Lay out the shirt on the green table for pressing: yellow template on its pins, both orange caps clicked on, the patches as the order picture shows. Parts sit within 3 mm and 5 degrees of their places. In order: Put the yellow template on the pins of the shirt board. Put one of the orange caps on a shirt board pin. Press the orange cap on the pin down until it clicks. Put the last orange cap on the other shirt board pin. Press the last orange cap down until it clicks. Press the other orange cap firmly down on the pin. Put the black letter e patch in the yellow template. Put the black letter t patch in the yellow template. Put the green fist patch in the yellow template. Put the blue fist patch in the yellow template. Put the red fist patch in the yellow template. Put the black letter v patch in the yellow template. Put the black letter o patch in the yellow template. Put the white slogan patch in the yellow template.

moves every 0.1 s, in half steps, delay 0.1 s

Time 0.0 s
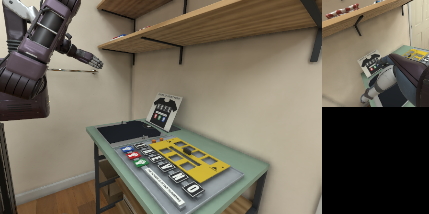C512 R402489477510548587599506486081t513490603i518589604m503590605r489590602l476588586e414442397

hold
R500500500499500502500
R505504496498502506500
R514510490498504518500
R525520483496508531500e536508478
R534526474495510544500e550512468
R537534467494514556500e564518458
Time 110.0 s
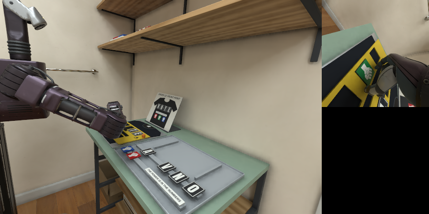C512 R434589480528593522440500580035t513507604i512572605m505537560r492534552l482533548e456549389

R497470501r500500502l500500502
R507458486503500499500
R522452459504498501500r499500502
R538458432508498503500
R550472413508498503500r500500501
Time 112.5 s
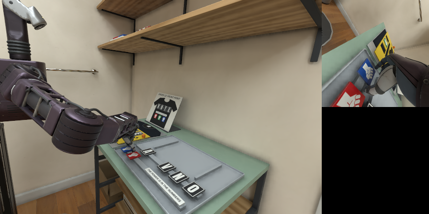C512 R468589425533592524441500581035t513507604i512572605m505536562r492534555l482533550e455534334

hold
R497500501500500500500
hold
hold
Rt500510500i500490500
Rt500505500i500495500
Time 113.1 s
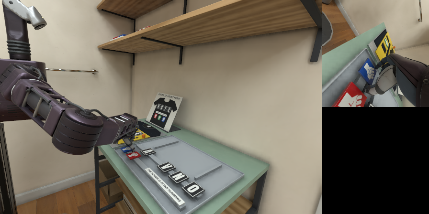C512 R468589425532592524441500581035t513507604i512572605m505536562r492534555l482533550e455534334

hold
Ri501498500
Rt500506499i501492499m500500499r500500499l500500499
Rt500510499i501488499m500500497r500500497l500500498
R499490502t501512499i501488499l501500498
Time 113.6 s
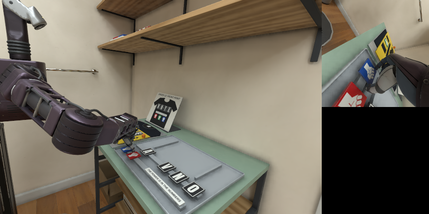C512 R468589425532592524441500580027t513511604i513566605m505536562r492534555l482533549e455534334

R499476502t501513498i501487498m500500497l501500498
R492458512t501514498m500500497r500500498l501501498
R483446529r500500498
R469450554i501488498m500500497r500500498l500500498
R459468576
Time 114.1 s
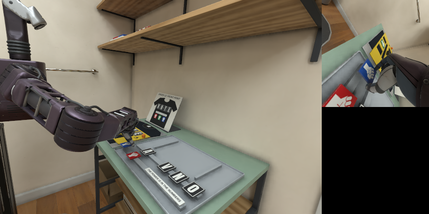C512 R466581428533591524441500581025t513513604i513564605m505536557r492534551l483533546e457532338

R452482591500498500500m500500497r500500498l500500498
R447492594
R447500594
R446504592m500501499r499501498l500501499e514524595
R450514587e505524590
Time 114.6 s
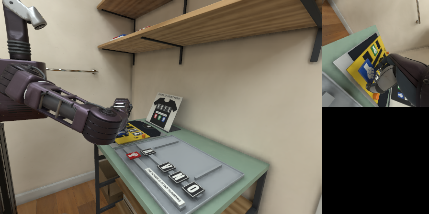C512 R453578451532592524440500580024t513513604i512564605m506536554r492534549l482533544e462539360

R457526575
R470538552
R483540525
R494532506r500501499l500501499
hold
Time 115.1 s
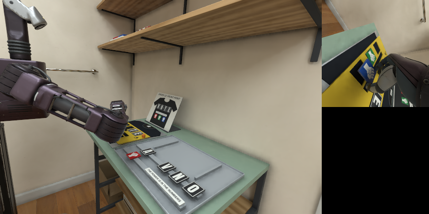C512 R445585464532592524440500580025t513513604i512564605m505537553r491535547l482534544e460545372

hold
hold
R497500501498498503500
R496502502496498507500
R498504503
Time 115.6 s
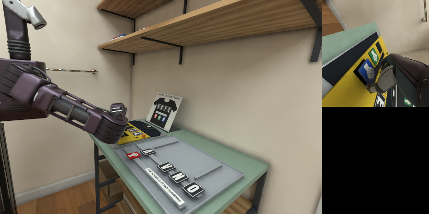C512 R445587464530593523439500579025t513513604i512564605m505537553r491536547l482535543e460545372

R497506501
R498508499
R498508499
hold
hold
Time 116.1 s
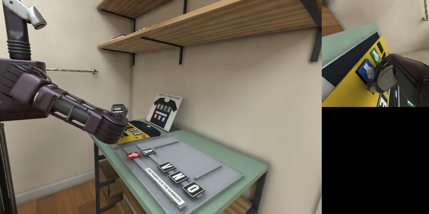C512 R445589464529593523439500579025t513513604i512564605m505537553r491536547l482535543e460546372

hold
Rt501506499i501494499
Rt500499500i500499500
R499498502t500498500i500502500
Rt500496500i500504500
Rt500495500i500507500m500500502r500500501l500500501
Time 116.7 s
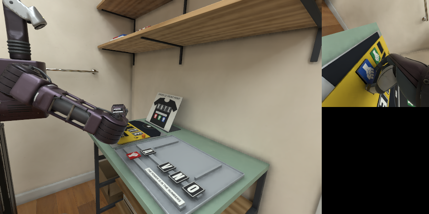C512 R445589464529593523439500579029t513510604i512567605m505537553r491536547l482535543e460546372

Rt500495500i500506500m500500505r500499505l501497503
Rt500498500i500503500l500499504
Rm500500505r500499503l501498503
R497498501m500500504r500498503l500500504
R497496501m500499504r500499503
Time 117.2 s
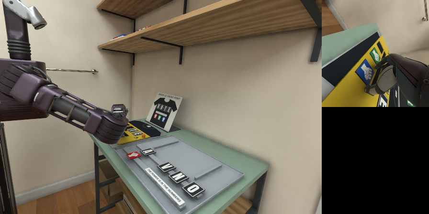C512 R445589464529593523439500579035t513507604i512572605m505537560r492534552l482533547e460546372

R497486501l500500503
R497472501
R506458487r500500501
R520452463502498501500r500500501
R538458436504498501500
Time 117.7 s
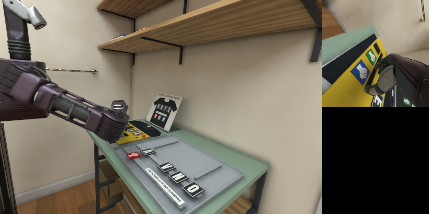C512 R447581461529593523439499579034t513507604i512572605m505536562r492533555l482533550e462542369

R547474418504498501500
R552488407503500499500
R553494406
R553498406497502498500
R555500407495504497500
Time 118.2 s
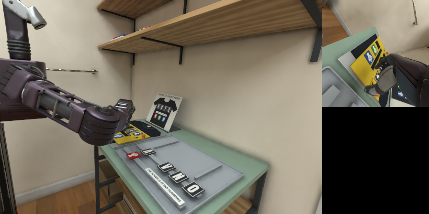C512 R461577438529592525439498579034t513507604i512572605m505536562r492533555l482533550e460534345

R555502407495504497500
R555504407
R553508410499502497500
R547516418
R535528439
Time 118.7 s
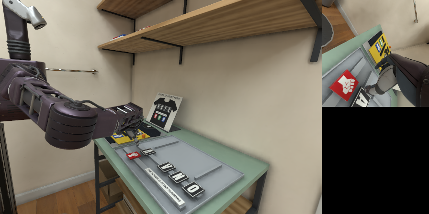C512 R475579415532592523441500581034t513507604i512572605m505536562r492533555l482533550e452528328

R518536469
R507532490
R500516500500500500500
hold
hold
